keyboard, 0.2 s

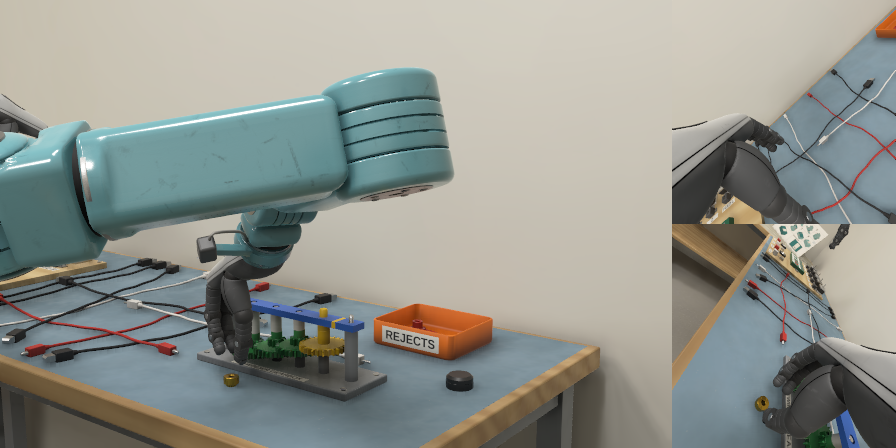R -124 328 1021, 0 100 0, -48 0 88, 28, tips 15 25 124, 23 68 125, 6 69 125. L -449 170 1288, 0 100 0, -62 0 -78, 96, tips 15 12 123, 21 -106 124, 4 -106 125. Base. Camera 375, 0 17 98, 100 1 0

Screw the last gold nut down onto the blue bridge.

R> a1 f3 x1
